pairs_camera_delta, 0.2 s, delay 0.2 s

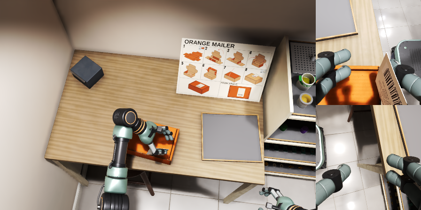R 393 362 1140, -32 5 95, 26 -96 14, 44, tips 0 -31 146, 12 30 146, -12 30 147. L 35 161 1250, 66 49 56, -30 86 -40, 43, tips 0 30 145, 12 -30 146, -12 -30 146. Base. Camera 1398, 0 -42 -91

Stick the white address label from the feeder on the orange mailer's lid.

R: position x=+0 y=+0 z=+0 grip=-1 thumb thumb_x=+0 thumb_y=+0 thumb_z=+0 index index_x=+0 index_y=+0 index_z=+0 middle middle_x=+0 middle_y=+0 middle_z=+0 | L: position x=+14 y=-3 z=-15 rotation rx=+12.5 ry=+17.2 rz=+4.2 grip=+1 thumb thumb_x=+0 thumb_y=+0 thumb_z=+0 index index_x=+0 index_y=+0 index_z=+0 middle middle_x=+0 middle_y=+0 middle_z=+1 | base forward=+0 left=+0 turn_left=+0.0
